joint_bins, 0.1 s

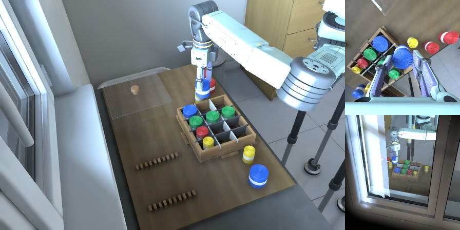R joints -37 106 78 118 70 92 -39, 596 -178 149, 0 -1 -100, -70 -71 0, 48. Torso joints 619. Base. Camera 950 540 781, -22 -68 -70, -93 37 -7

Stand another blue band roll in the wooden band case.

124 126 130 131 132 127 133 84 128 128 128 128
